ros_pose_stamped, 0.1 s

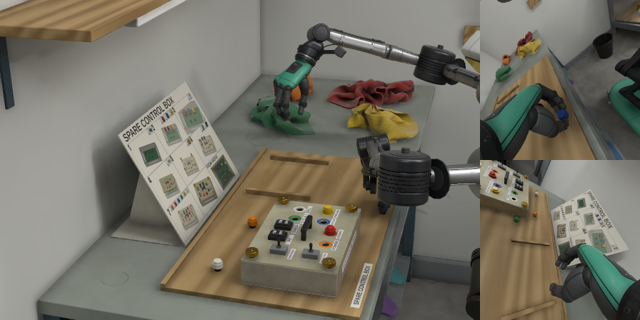R 662 -198 185, 0 -1 -100, 54 84 -1, 37, tips 15 21 124, 23 72 125, 6 73 125, -10 40 66, -21 39 60. L 384 -4 34, -1 0 -100, 0 100 0, 18, tips 15 -30 125, 24 -63 125, 6 -64 125, -10 -41 66, -21 -39 59. Base. Camera 162 1782 898, 29 -88 -38, -95 -31 -2
right_pose: {position: {x: 0.6620, y: -0.1984, z: 0.1848}, orientation: {x: -0.282, y: -0.959, z: 0.003, w: 0.000}}
right_gripper: {position: 0.0367}
right_thumb: {thumb_x: 0.0149, thumb_y: 0.0210, thumb_z: 0.1240}
right_index: {index_x: 0.0235, index_y: 0.0725, index_z: 0.1255}
right_middle: {middle_x: 0.0063, middle_y: 0.0728, middle_z: 0.1251}
right_ring: {ring_x: -0.0098, ring_y: 0.0401, ring_z: 0.0659}
right_little: {little_x: -0.0214, little_y: 0.0389, little_z: 0.0596}
left_pose: {position: {x: 0.3845, y: -0.0044, z: 0.0344}, orientation: {x: -0.001, y: -1.000, z: -0.001, w: 0.004}}
left_gripper: {position: 0.0183}
left_thumb: {thumb_x: 0.0153, thumb_y: -0.0301, thumb_z: 0.1246}
left_index: {index_x: 0.0240, index_y: -0.0633, index_z: 0.1253}
left_middle: {middle_x: 0.0065, middle_y: -0.0635, middle_z: 0.1253}
left_ring: {ring_x: -0.0096, ring_y: -0.0405, ring_z: 0.0655}
left_little: {little_x: -0.0209, little_y: -0.0392, little_z: 0.0594}
base: {forward: 0.0000, left: 0.0000, turn_left: 0.000}

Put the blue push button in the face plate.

right_pose: {position: {x: 0.6621, y: -0.1983, z: 0.1848}, orientation: {x: -0.282, y: -0.959, z: 0.003, w: 0.000}}
right_gripper: {position: 0.0368}
right_thumb: {thumb_x: 0.0150, thumb_y: 0.0209, thumb_z: 0.1240}
right_index: {index_x: 0.0234, index_y: 0.0725, index_z: 0.1255}
right_middle: {middle_x: 0.0063, middle_y: 0.0733, middle_z: 0.1250}
right_ring: {ring_x: -0.0100, ring_y: 0.0402, ring_z: 0.0657}
right_little: {little_x: -0.0209, little_y: 0.0390, little_z: 0.0591}
left_pose: {position: {x: 0.3844, y: -0.0044, z: 0.0342}, orientation: {x: -0.001, y: -1.000, z: -0.001, w: 0.004}}
left_gripper: {position: 0.0024}
left_thumb: {thumb_x: 0.0162, thumb_y: -0.0421, thumb_z: 0.1212}
left_index: {index_x: 0.0232, index_y: -0.0586, index_z: 0.1247}
left_middle: {middle_x: 0.0064, middle_y: -0.0590, middle_z: 0.1239}
left_ring: {ring_x: -0.0096, ring_y: -0.0405, ring_z: 0.0627}
left_little: {little_x: -0.0209, little_y: -0.0392, little_z: 0.0567}
